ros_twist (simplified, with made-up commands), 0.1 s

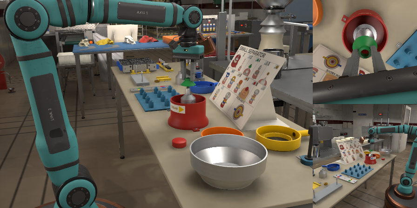R 528 -75 180, 0 0 -100, -40 92 0, 26. Camera -234 -986 445, 53 79 -30, 83 -56 -3

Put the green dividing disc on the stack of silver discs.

twist: {linear: {x: -0.004, y: -0.007, z: -0.151}, angular: {x: 0.00, y: 0.00, z: 0.00}}
gripper: {position: 0.020}
